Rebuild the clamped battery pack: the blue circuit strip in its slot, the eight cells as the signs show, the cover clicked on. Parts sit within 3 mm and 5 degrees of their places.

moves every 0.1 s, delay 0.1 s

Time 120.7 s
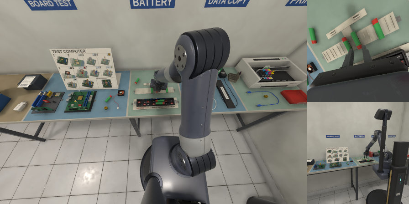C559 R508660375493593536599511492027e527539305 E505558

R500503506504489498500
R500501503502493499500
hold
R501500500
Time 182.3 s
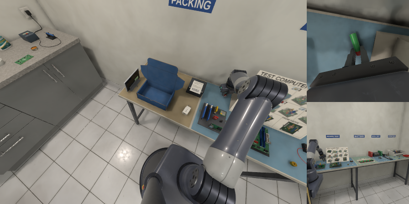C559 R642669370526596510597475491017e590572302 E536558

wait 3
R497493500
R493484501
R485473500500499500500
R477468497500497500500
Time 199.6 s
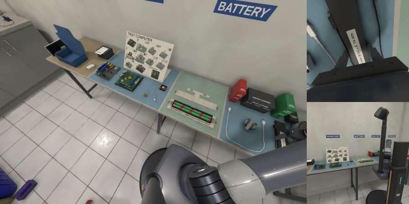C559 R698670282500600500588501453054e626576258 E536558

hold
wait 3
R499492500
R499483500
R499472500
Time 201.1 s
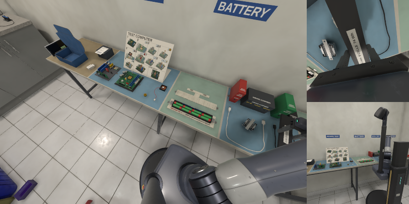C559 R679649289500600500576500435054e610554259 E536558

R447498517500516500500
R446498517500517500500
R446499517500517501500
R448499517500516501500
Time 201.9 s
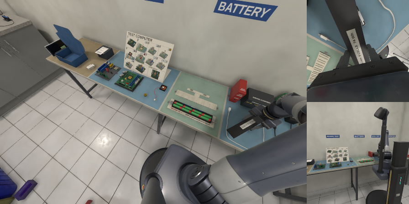C559 R633649304500600500535499406054e584537263 E536558

R448499517500517501500
R448499517500516500500
R448499517501516500500
R447499517501517500500
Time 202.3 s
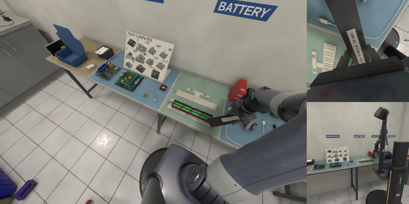C559 R610649311500600500511500401054e573533264 E536558

R448499517500517501500
R448499517500517501500
R448499518501517500500
R446499518501517500500
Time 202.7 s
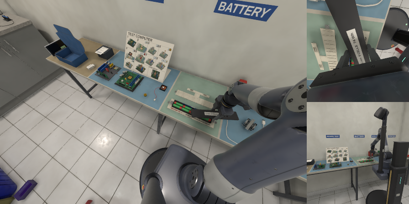C559 R588649319500600500485500401054e563531265 E536558

R449501517500517501500
R455510515500517501500
R462519512500516501500
R474524508500513501500
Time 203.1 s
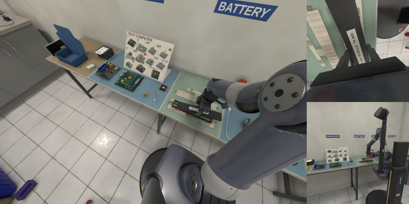C559 R568653325500600499461499408054e556533271 E536558

R486524504501510500500
R495516502
R499507500
hold
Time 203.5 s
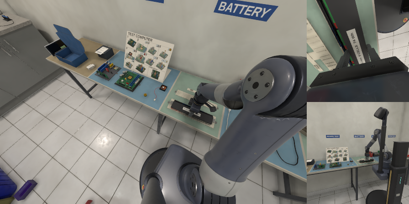C559 R564660327500600500453500412054e556536276 E536558

hold
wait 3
R502500499
hold
hold
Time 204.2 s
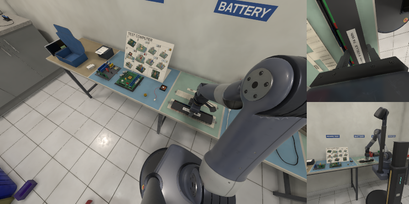C559 R564661327500600500453500412054e556536277 E536558

hold
R505500506500501500500
R509500512
R509500514500501500500
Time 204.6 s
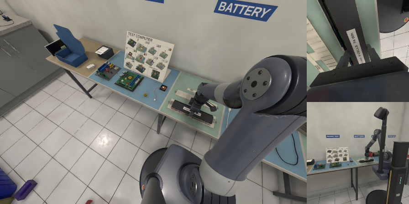C559 R566661329500600500452500412054e557537278 E536558

R507501511
R504501505
R502501501
R500501500
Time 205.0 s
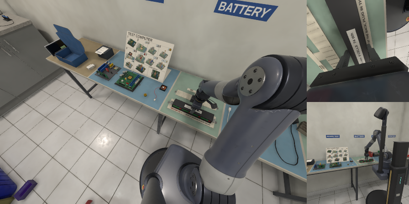C559 R568662332500600500452500412054e558538281 E536558

hold
hold
hold
R500501498
R500503498
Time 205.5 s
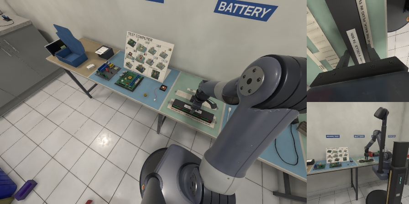C559 R568662333500600500452500412054e558539281 E536558

R500504499
R501504499
R501504499
R500504499
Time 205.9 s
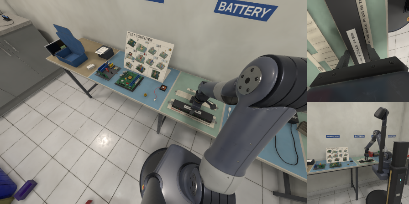C559 R568664332500600500452500412054e558540282 E536558

R500503499
R500503499500500500500
R501503499
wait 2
R500505499
R500506499
R500508499
R500509499
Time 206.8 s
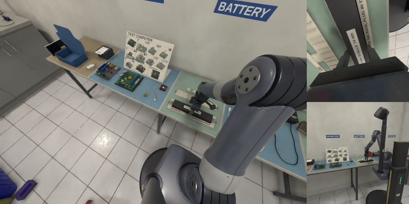C558 R568665333500600500452500412054e558540283 E536558

hold
hold
hold
R500503498
R500498498
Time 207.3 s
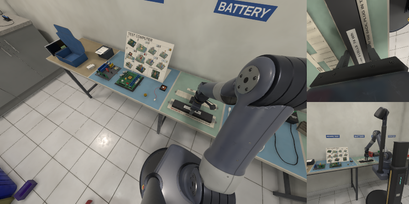C559 R568665333500600500452500412054e558540283 E536558

R500497498
hold
hold
R501499499
hold
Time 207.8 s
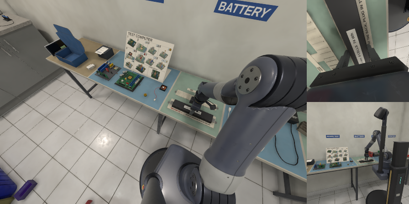C559 R568664332500600500452500412054e558540282 E536558

R500497500
R500495500
R500493499
R500492498
R497492493
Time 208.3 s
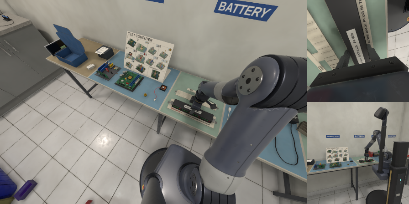C559 R568662332500600500452500412054e558538280 E536558

R494494487
R493496485
R493498487
R496500492
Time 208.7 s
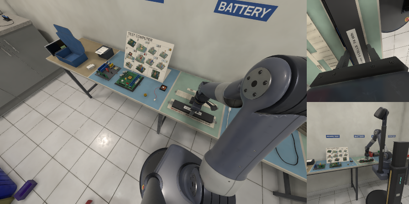C559 R565660328500600500452500412054e556536276 E536558

R499501496
hold
hold
hold
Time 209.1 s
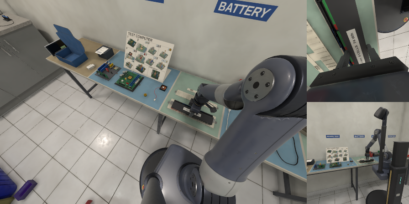C559 R565661326500600500452500412054e556536276 E536558

R504501507
R508502514
R509502514
R507501511
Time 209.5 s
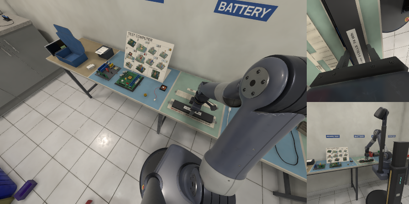C559 R567661331500600500452500412054e557538279 E536558

R504501506
R501502501
hold
R500500499
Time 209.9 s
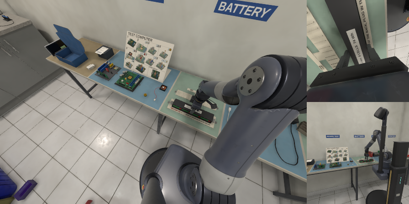C559 R568662333500600500452500412054e558539281 E536558

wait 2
R500501499
R500503499
R500505499501499500500
R501505500
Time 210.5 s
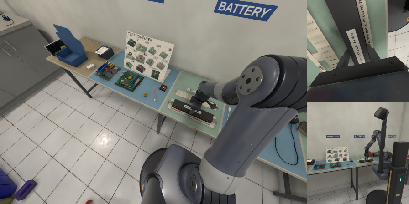C559 R568664332500600500453500412054e558539282 E536558

R501504499500500500500
R500503499
R500503500
R501503499
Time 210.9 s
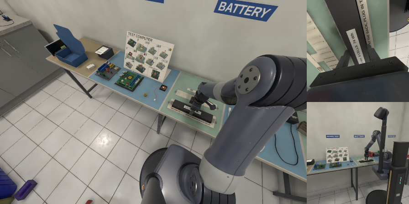C559 R568665333500600500452500412054e558540283 E536558

R501504499
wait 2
R501504499500500500510
R501504499500500500506
hold
R500502499
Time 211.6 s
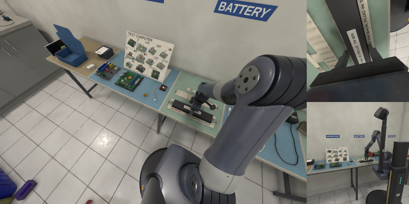C559 R568665333500600500452500412060e559540283 E536558

R500500499
R500496499
R500492499
R500491499
R500494499
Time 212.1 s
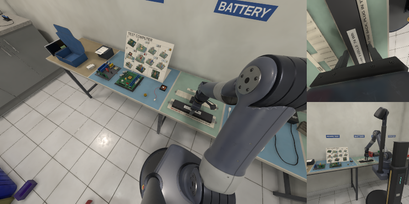C559 R568663332500600500452500412060e558539281 E536558

hold
hold
R500500499500500500470
hold
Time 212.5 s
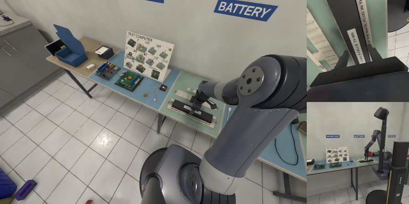C559 R568663332500600500452500412058e558539281 E536558

hold
R501499499
hold
hold
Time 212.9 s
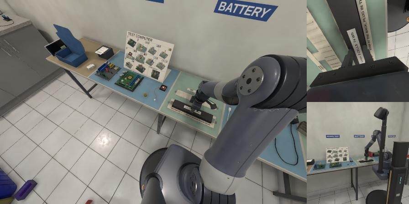C559 R568663332500600500452500412030e558539281 E536558

hold
R500502500
R500505499
R500504499
hold
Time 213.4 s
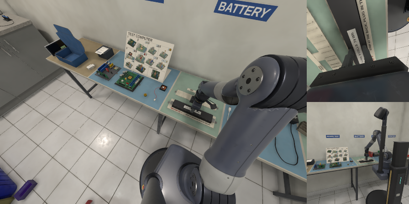C559 R568663333500600500452500412030e558539282 E536558

hold
R500505499
R500507499
R500509499
R500512499
R500515499
R500516499
hold
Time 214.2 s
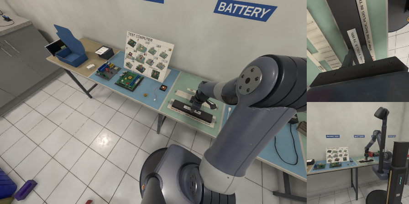C558 R568664333500600501452500412030e558539283 E536558

hold
R500512499
R500507499
R500502499
R500499499500500500534
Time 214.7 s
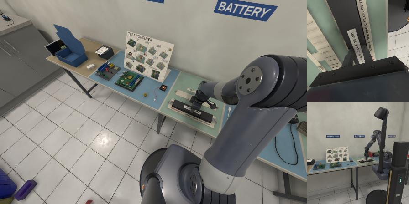C559 R568663333500600500452500412030e558539282 E536558

R500498499
hold
hold
hold
